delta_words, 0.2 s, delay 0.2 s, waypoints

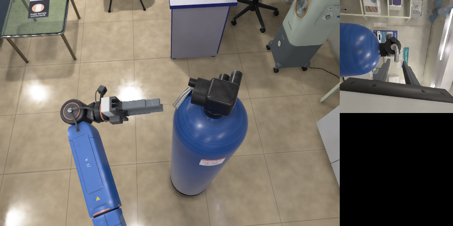R -34 725 379, 99 -16 4, -15 -97 -16, 44. Camera 2026, 1 90 44, 100 -1 0

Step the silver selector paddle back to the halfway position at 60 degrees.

R left 2 tipaway 0
